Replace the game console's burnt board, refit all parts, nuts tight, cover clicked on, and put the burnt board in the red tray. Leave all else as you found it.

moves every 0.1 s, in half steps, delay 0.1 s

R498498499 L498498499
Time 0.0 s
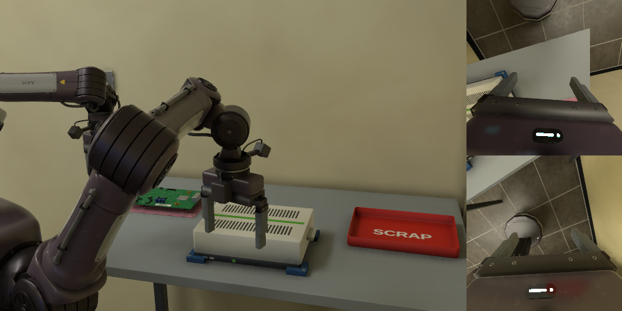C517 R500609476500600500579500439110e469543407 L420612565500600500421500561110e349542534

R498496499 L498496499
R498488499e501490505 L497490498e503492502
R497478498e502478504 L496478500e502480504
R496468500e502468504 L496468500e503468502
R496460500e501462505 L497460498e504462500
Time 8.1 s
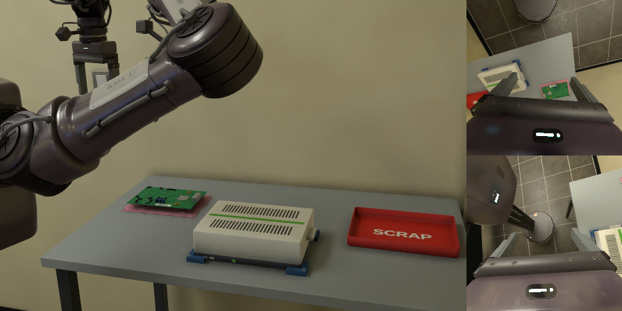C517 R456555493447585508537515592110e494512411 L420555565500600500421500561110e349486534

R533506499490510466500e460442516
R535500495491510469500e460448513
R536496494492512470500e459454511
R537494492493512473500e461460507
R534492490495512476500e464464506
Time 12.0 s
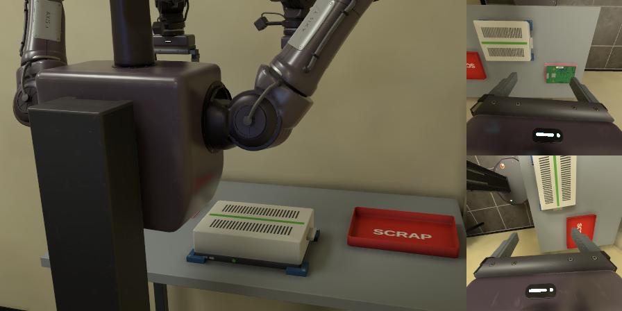C517 R539553543499600500536501593110e557488469 L465556599500600500407500536110e404486549

B530474520
B523479516
B517485511
B510492506
hold
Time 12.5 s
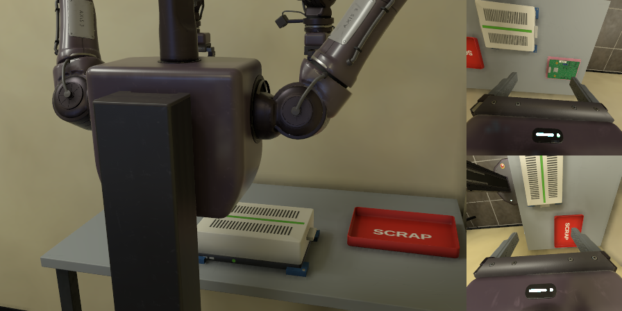C517 R551553558499600500529501596110e575488486 L473556609500600500405500530110e416486555

hold
R493498496501500498500
hold
hold
hold
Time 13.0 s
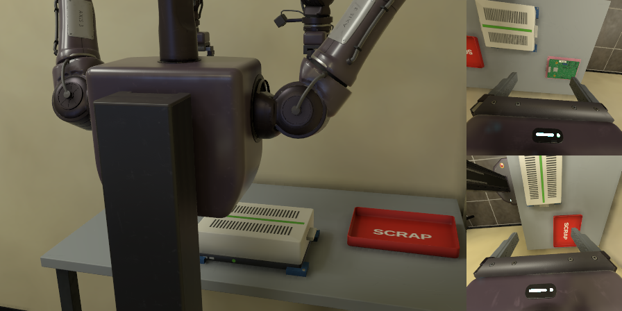C517 R551553558500600500529500596110e576488487 L472555609500600500404500529110e417486556

hold
R498498496
hold
hold
R497520498 L499522490500514500500
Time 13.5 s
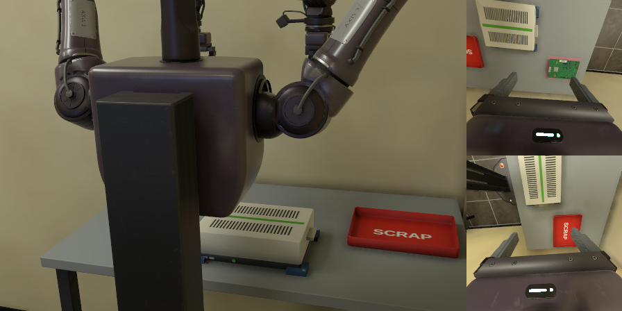C517 R552553559500600500529500596110e576488487 L473555610500600500404500529110e417486556

R498546499500500500495 L500550484500528500495
R500572500 L499576478500540500500
R498586499500500500492 L500590472500550500491
R498594496e532532521 L501598468500556500500
R496596495500500500497e531536526 L500600465500558500492e479538539
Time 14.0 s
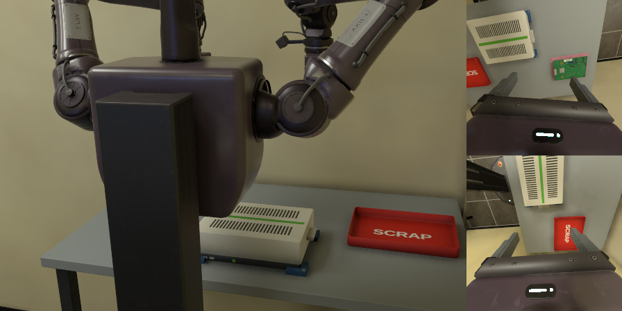C517 R552568559500600499529500596102e583494490 L473571606499600500417500555106e411491561

R496596495e533542534 L498600464499558497500e482548545
R497598498502502501496e537552540 L499600467499558497496e490548545
R497598498e529548541 L499600469500556500500e499550546
R498596496501500498497e519542542 L501600468500556500497e506552545
R498598496e520552544 L499602467500556500500e512548539
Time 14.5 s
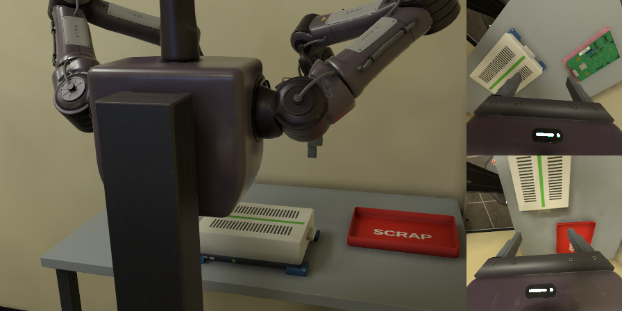C517 R551595559500600500530500596095e592506499 L474599597500600500458500591094e407502572

R498596496500500500497e523564544 L499600467500556500497e513556540
R498596496e524572542 L501598468500558500500e518560541
R498596499502500501497e516566540 L501596468501556498497e517564538
R497594498e512564535 L499588469501548498500e519556530
R498586496e510568529 L498574468500538500500
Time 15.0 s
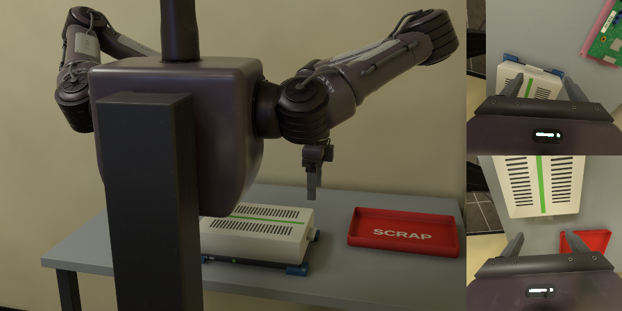C517 R551622559500600500529501596086e597522510 L474627588500600500511500599085e411518582

R494566494e505552524 L498546468500522500500
R494546494501502498500e499536521 L501522470500508500500
R494522494 L500508481
hold
R498498499
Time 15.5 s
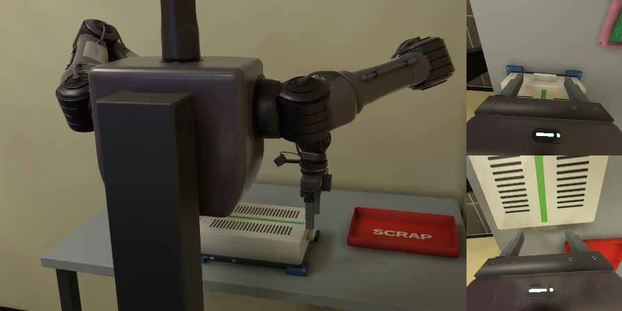C517 R550639558500600500530500595086e599534515 L475639581500600500530500595085e415524586

hold
hold
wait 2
L498498496
R500498500
hold
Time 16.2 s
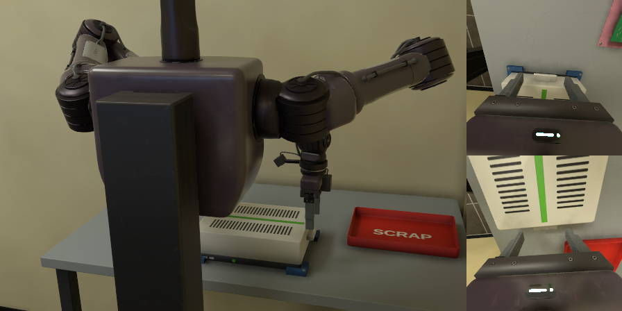C517 R550639558500600500530500595086e599534515 L474639581500600500530500595085e415524586

L498498499
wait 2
R501512498e503518502 L511512497
R503528499e505534503 L520530498
R503548499 L514550499e526544515
R500560500e498544515 L504562500e510566518
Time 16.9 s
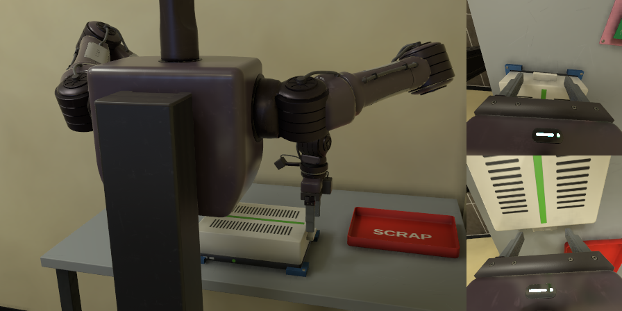C517 R551642558500600500530500595086e599538515 L477642581500600500530500595085e418526587

R498556499e499548509 L498556499e498568515
R498540496 L497540498e495556509
R497518498 L498520496e495532504
hold
hold
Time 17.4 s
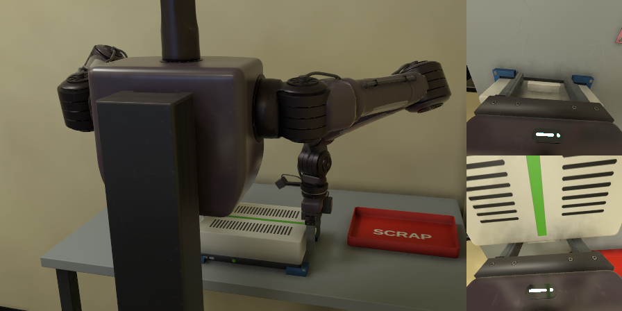C517 R551654558500600500530500595086e599547518 L477654581499600500530501595085e418540590

R499500497500498500464 L498498499501500498465
hold
R498498499500500500500
hold
hold
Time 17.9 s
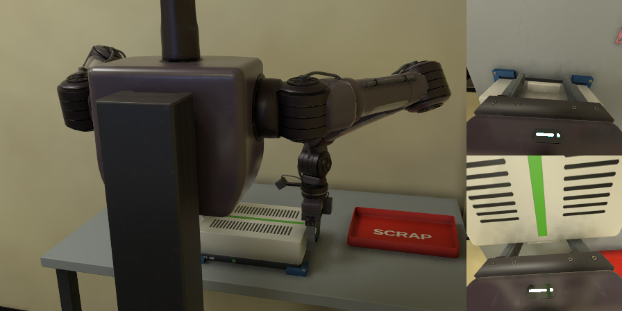C517 R551654558500600500529500596079e599547518 L477654581500600500530500596072e418540590

hold
hold
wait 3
R508498495 L508500495
R513496494 L514498492
R516490493 L516498493
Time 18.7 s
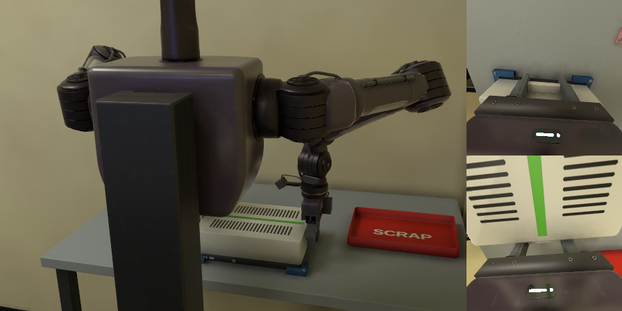C517 R551654558500600500530500596059e599546517 L477654581500600500530500596060e418541590

R513482494
R510476494
R512482495 L511498493
R512488495
R513492494
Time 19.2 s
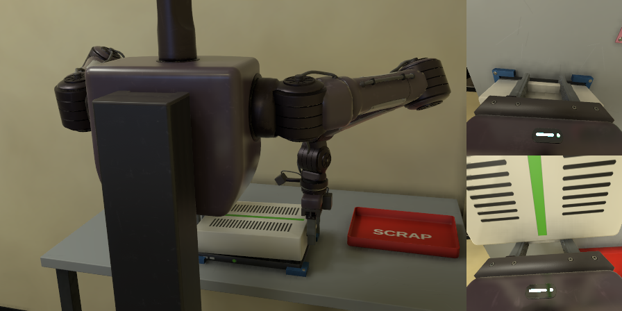C517 R551651558501600500530500596060e600545516 L477654581501600500530500596060e418541590

hold
hold
hold
R508494495 L508488495
R502488497 L502476497
R501472498 L501454498
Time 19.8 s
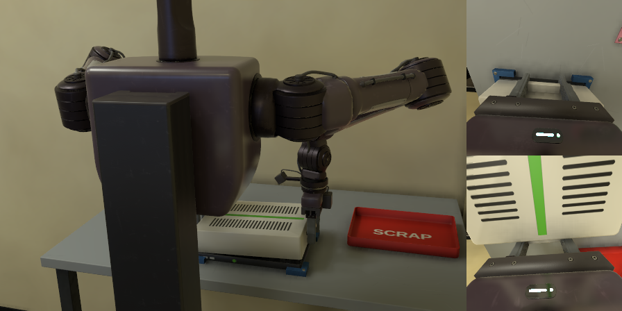C517 R551650558500600500530500596059e600545515 L477653581500600500530500596060e419540590

R499456502 L499438502
R498442515 L498428515
R500438535 L500432535e484460488
R505460566 L505456566e495476492
R511488590 L512484589e510494499
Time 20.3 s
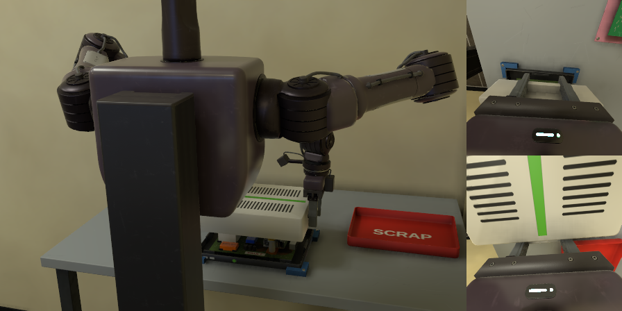C517 R552638562499600501530500595059e600540514 L478638585499600501530500595060e415531588

R514500601 L515498600e521504503
R514500601 L514498601e527506505
R512498598 L514496599e532508505
R510498597 L513494596e544512505
R510498597 L510496597501500498500e551516505
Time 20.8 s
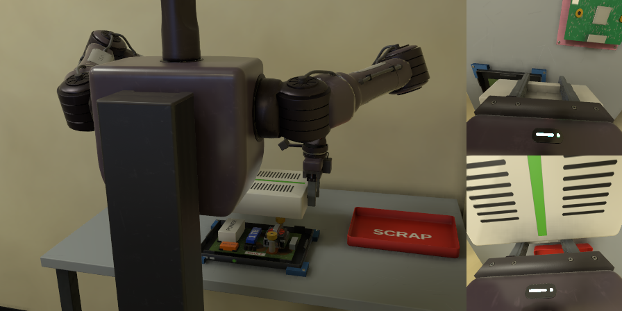C517 R555637589499600499530501596059e590539530 L482637612499600500530501595060e420531588

R512500598 L512498598e557530506
R512512593 L512510593e564548505
R511528583 L512528582e571562502
R506552552 L508552553
R502570524 L503570523
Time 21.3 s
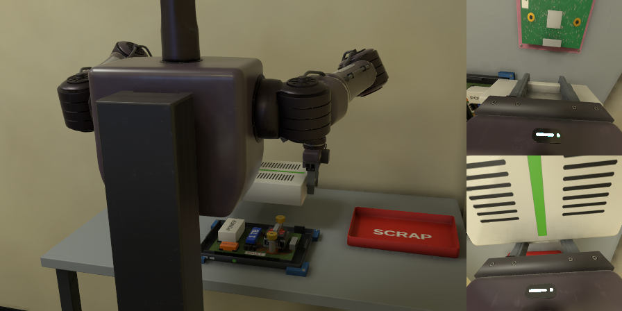C517 R558639613499600499530501595059e573543546 L485639636500600499530501595060e435540589

R500576504 L499574502
R500566496 L500564496e533570492
R500550493 L500550493
R497534494 L498534492
R496516495 L499516495
